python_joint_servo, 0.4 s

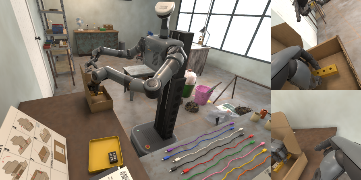R joints 6 55 0 110 94 -58 24, 554 -252 149, -11 76 -64, 99 13 -1, 69, tips 16 -13 122, 29 101 125, 6 43 75, -13 40 67. L joints 53 38 -58 98 70 -56 -8, 575 -26 68, 0 -1 -100, -35 94 -1, 2, tips 16 -35 123, 25 -63 125, 6 -45 63, -14 -43 57. Torso joints 651. Base. Camera 686 892 614, -38 -78 -49, -91 41 4
right.servo_j([0.099, 0.965, 0.005, 1.922, 1.633, -1.017, 0.413])
right.gripper.move(0.069)
right.move_thumb(0.016, -0.013, 0.122)
right.move_index(0.029, 0.101, 0.125)
right.move_middle(0.006, 0.043, 0.075)
right.move_ring(-0.013, 0.040, 0.067)
left.servo_j([0.928, 0.668, -1.005, 1.712, 1.217, -0.986, -0.136])
left.gripper.move(0.002)
left.move_thumb(0.016, -0.035, 0.123)
left.move_index(0.025, -0.063, 0.125)
left.move_middle(0.006, -0.045, 0.063)
left.move_ring(-0.014, -0.043, 0.057)
torso.move(0.651)
base.move(0.000, 0.000, 0.000)

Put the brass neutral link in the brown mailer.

right.servo_j([0.097, 0.963, 0.005, 1.923, 1.633, -1.016, 0.412])
right.move_thumb(0.017, -0.013, 0.122)
right.move_index(0.029, 0.105, 0.123)
left.servo_j([0.884, 0.640, -1.055, 1.651, 1.180, -0.904, -0.172])
left.gripper.move(0.000)
left.move_thumb(0.022, -0.053, 0.116)
left.move_index(0.023, -0.045, 0.118)
left.move_ring(-0.013, -0.043, 0.057)
torso.move(0.652)
